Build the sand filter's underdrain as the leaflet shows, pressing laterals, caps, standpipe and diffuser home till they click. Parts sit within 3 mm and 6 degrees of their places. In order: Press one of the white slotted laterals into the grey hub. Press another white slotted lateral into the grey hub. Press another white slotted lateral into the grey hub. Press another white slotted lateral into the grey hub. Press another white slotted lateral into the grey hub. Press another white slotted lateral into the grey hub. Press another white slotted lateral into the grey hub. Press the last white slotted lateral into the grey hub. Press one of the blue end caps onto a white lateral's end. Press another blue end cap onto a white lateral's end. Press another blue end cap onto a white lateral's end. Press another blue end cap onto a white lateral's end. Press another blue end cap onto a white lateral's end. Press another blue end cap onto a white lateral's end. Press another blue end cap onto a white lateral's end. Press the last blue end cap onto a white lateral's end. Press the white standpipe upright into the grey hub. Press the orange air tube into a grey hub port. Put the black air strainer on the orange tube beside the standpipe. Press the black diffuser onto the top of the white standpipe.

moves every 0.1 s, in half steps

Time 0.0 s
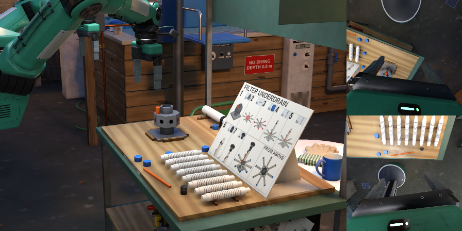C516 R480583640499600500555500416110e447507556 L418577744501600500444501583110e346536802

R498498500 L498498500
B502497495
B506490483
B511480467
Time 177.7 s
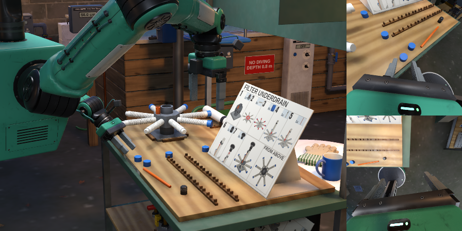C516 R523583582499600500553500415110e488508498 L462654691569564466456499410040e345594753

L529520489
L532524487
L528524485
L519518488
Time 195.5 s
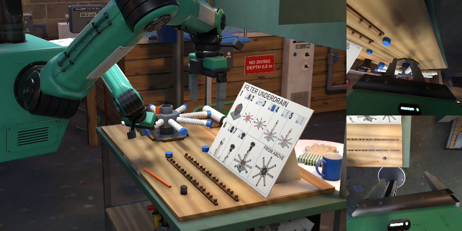C516 R523583582499600500553500415110e487508498 L480643698526573563408499540040e418568739

L567544453507506496500
L555540468507508496500
L536530482
L521518492501504497500
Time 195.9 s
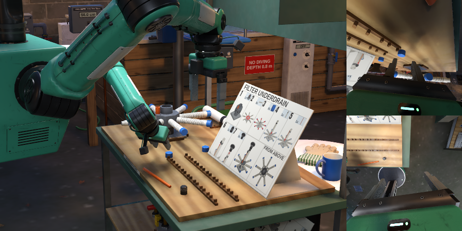C516 R523583582499600500553500415110e487508498 L491651692530570565410499543040e430574729

L510508496501502497500
hold
hold
L497498502
hold
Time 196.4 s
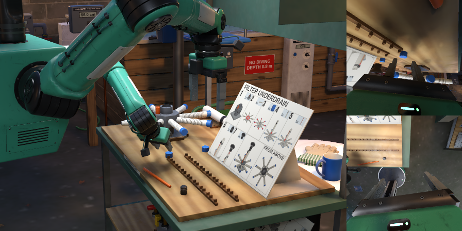C516 R523583582499600500553500415110e487508498 L492652691531570565410500544040e431575728

hold
L500502504
L505508511
L508516521
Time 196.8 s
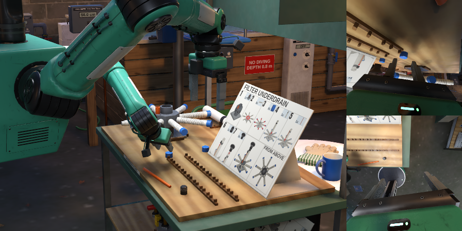C516 R523583582499600500553500415110e487508498 L493653693531570565410500544040e431575728

L512522526
L514524529
L512524526
L507520519
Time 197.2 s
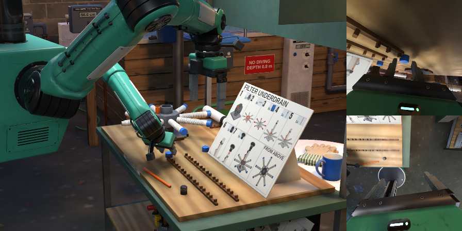C516 R523583582499600500553500415110e487508498 L496658698531570565410500544040e430577729

L503514512
L500506507
hold
hold
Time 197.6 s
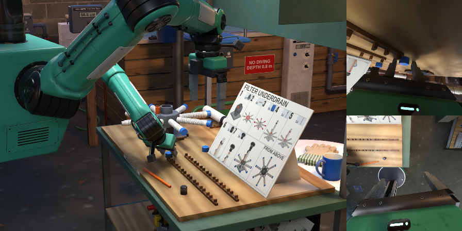C516 R523583582499600500553500415110e487508498 L496660700531570565410500544040e429578729

L497496499500500500460
hold
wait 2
L498500501
hold
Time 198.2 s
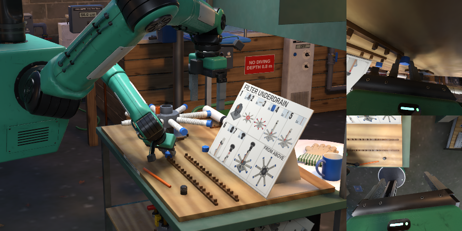C516 R523583582499600500553500415110e487508498 L497660700531570565410500544026e429578729

hold
L497488499
L497476499
L497454502497498499500
L489438505494492502500
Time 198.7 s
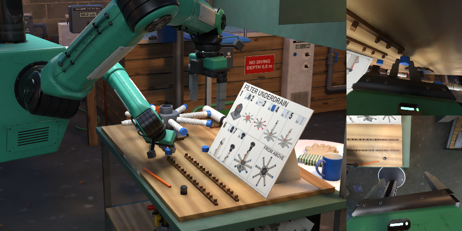C516 R523583582499600500553500415110e487508498 L496655700531570564410500543026e429575730

L474426507484478505500
L459420510473466510500
L446412513461454510500
L439406512455444507500
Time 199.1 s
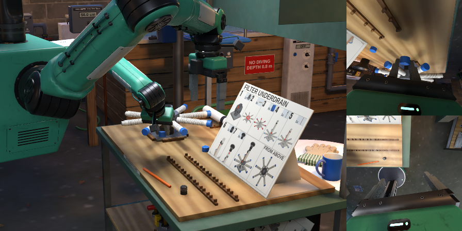C516 R523583582499600500553500415110e487508498 L491640701516580557404501527026e421568737

L435414513453438504500
L435428513454438498500
L435446513455436493500
L433464514458434489500
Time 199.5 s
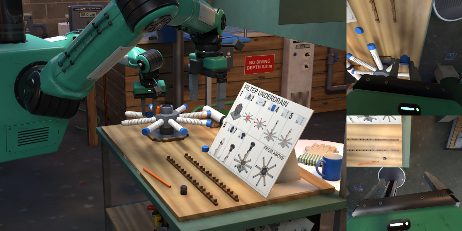C516 R523583582499600500553501415110e487508498 L476622704496597525403502476026e404566748

L432482517462434484500e390516543
Re506492506 L434494518466434479500e378518539
L436506522468434475500e373520531
Re502506506 L439516524470434474500
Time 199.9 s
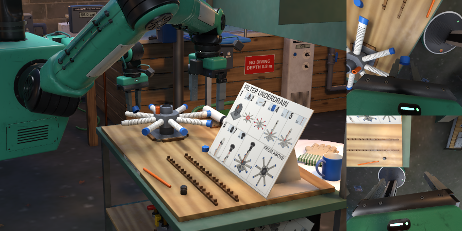C516 R523583582499600500553500415110e487508498 L462621708506600498427503432026e378570756

L445518530472434475500
L450526536474434474500
L453536542477434472500
L458538546479436471500
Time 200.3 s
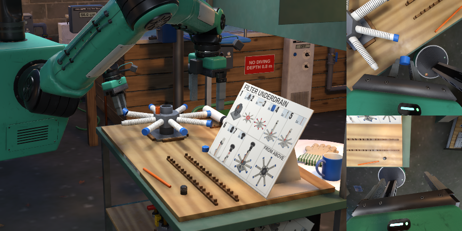C516 R523583582499600500553500415110e488508498 L451627716530595487469497405026e348574757

L461544551481440470500
L464548556484440467500
L469550560489442467500
L474550559491448468500
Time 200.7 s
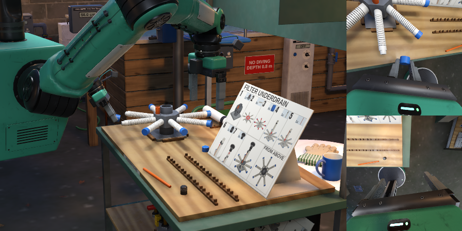C516 R522583582499600500553500415110e488508498 L444637728556583495511486402026e324573751

L475544551495456473500
L479534542498466478500
L485522528500476486500
L491514515501486490500
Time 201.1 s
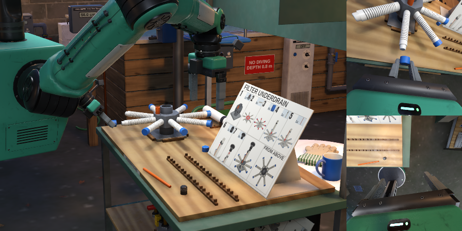C516 R522583582499600500553500415110e488508498 L440645738568573508533480408026e316572748

L495506508501492494500
L498502504501496497500
L499500503
L501500502500498500500
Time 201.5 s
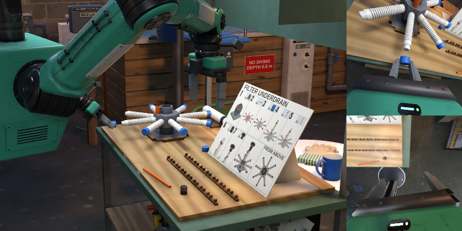C516 R523583582499600500553500415110e488508498 L439646739570571511536479409026e316572747

L502498499
L502498499
hold
hold
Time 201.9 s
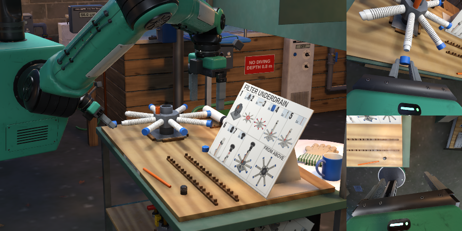C516 R523583582499600500553500415110e488508498 L440646739570571512537479409026e316573748

hold
hold
hold
L500498496
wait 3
L506498501502502499500
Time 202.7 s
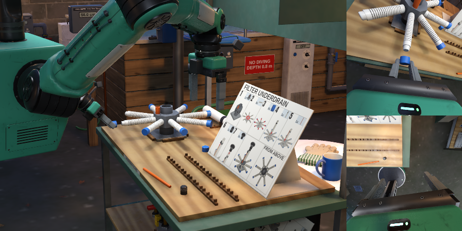C516 R523583582499600500553500415110e488508498 L440646739570571512537479409026e316573748

L512498504501504497500
L517500504501504497500
L517500504502502496500
L514498503
